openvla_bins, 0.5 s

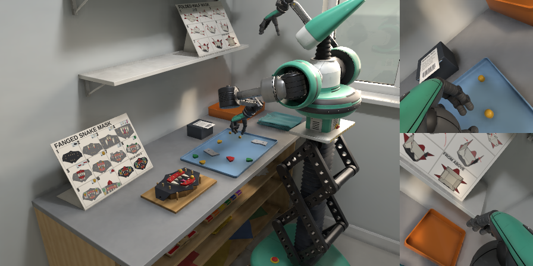R 410 -590 1979, 2 92 40, -78 -23 58, 96, tips 15 -12 123, 21 106 124, 4 106 125, -13 107 122, -28 104 102. L 227 -6 1941, 2 92 40, 81 22 -55, 24, tips 15 -27 124, 23 -67 125, 6 -66 125, -9 -40 66, -22 -39 59. Base. Camera 827, -2 -92 -40

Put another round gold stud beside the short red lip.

128 128 128 128 128 128 255 128 128 128 128 128 128 128 128 128 128 128 128 128 128 128 136 127 143 128 127 128 64 128 128 128 128 128 128 128 128 128 128 128 128 128 128 128 128 128 128
